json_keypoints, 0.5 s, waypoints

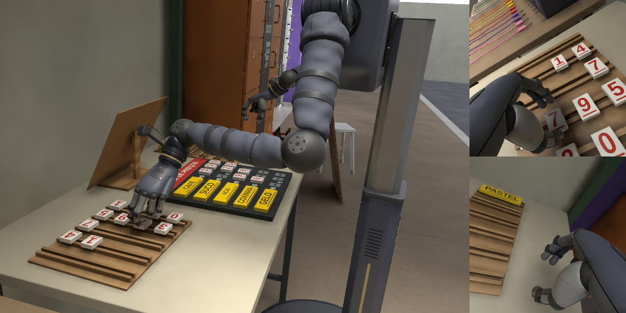R 459 -298 979, 11 21 -97, 99 -9 10, 43, tips 15 18 125, 24 75 126, 6 76 125, -10 40 66, -22 39 59. L 391 496 898, 22 3 -98, 13 -99 0, 42, tips 15 -18 125, 24 -75 126, 6 -76 125, -10 -40 66, -21 -39 60. Base. Camera -164 1169 1344, 40 -86 -32, -89 -44 6
{"right": {"points": [445.5, -323.3, 1095.5, 428.3, -295.0, 976.0, 490.3, -300.9, 982.0], "thumb": [15.4, 18.0, 124.7], "index": [24.1, 75.5, 125.8], "middle": [5.9, 75.6, 125.5], "ring": [-9.6, 39.8, 66.2], "little": [-21.5, 39.0, 59.5]}, "left": {"points": [364.7, 492.8, 1015.3, 394.6, 465.0, 898.3, 386.7, 526.8, 898.1], "thumb": [15.4, -18.0, 124.7], "index": [24.3, -75.1, 125.5], "middle": [6.4, -75.6, 125.3], "ring": [-9.7, -40.1, 66.0], "little": [-21.1, -39.3, 59.7]}, "base": [0.0, 0.0, 0.000]}

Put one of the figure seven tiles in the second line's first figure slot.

{"right": {"points": [445.8, -323.4, 1095.2, 428.5, -295.0, 975.7, 490.7, -300.9, 981.8], "thumb": [15.3, 18.0, 124.6], "index": [24.0, 74.7, 125.8], "middle": [6.0, 75.8, 125.4], "ring": [-9.6, 39.9, 66.3], "little": [-21.4, 39.0, 59.5]}, "left": {"points": [364.6, 492.2, 994.5, 394.8, 464.8, 877.4, 386.1, 526.6, 877.3], "thumb": [16.1, -17.7, 124.6], "middle": [6.4, -74.8, 125.5], "little": [-21.8, -39.2, 59.1]}, "base": [-0.1, 0.0, 0.000]}
